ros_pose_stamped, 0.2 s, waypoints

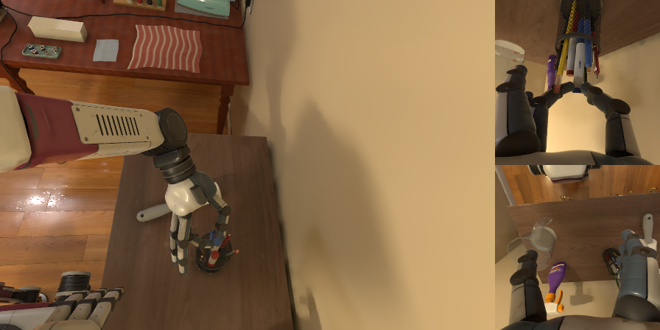R 457 58 236, 0 0 -100, 0 100 0, 126, tips 0 -75 145, 23 74 147, 0 74 147, -23 74 147. L 631 222 167, 43 -64 -64, 82 57 -1, 8, tips 0 14 144, 23 -82 144, 0 -12 146, -23 -82 144. Camera 590 111 683, 21 47 -86, 98 -8 19
right_pose: {position: {x: 0.4569, y: 0.0577, z: 0.2363}, orientation: {x: 0.000, y: 1.000, z: 0.000, w: 0.000}}
right_gripper: {position: 0.1261}
right_thumb: {thumb_x: 0.0000, thumb_y: -0.0753, thumb_z: 0.1451}
right_index: {index_x: 0.0230, index_y: 0.0736, index_z: 0.1467}
right_middle: {middle_x: 0.0000, middle_y: 0.0736, middle_z: 0.1467}
right_ring: {ring_x: -0.0230, ring_y: 0.0736, ring_z: 0.1467}
left_pose: {position: {x: 0.6310, y: 0.2225, z: 0.1670}, orientation: {x: 0.420, y: 0.801, z: -0.201, w: 0.376}}
left_gripper: {position: 0.0081}
left_thumb: {thumb_x: 0.0000, thumb_y: 0.0138, thumb_z: 0.1441}
left_index: {index_x: 0.0230, index_y: -0.0816, index_z: 0.1439}
left_middle: {middle_x: 0.0000, middle_y: -0.0120, middle_z: 0.1457}
left_ring: {ring_x: -0.0230, ring_y: -0.0816, ring_z: 0.1439}

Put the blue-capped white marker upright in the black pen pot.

right_pose: {position: {x: 0.4565, y: 0.0578, z: 0.2366}, orientation: {x: 0.000, y: 1.000, z: 0.000, w: 0.000}}
left_pose: {position: {x: 0.6309, y: 0.2223, z: 0.1389}, orientation: {x: 0.420, y: 0.802, z: -0.200, w: 0.375}}
left_gripper: {position: 0.0000}
left_thumb: {thumb_x: 0.0000, thumb_y: -0.0024, thumb_z: 0.1367}
left_index: {index_x: 0.0230, index_y: -0.0812, index_z: 0.1441}
left_middle: {middle_x: 0.0000, middle_y: 0.0143, middle_z: 0.1316}
left_ring: {ring_x: -0.0230, ring_y: -0.0812, ring_z: 0.1441}
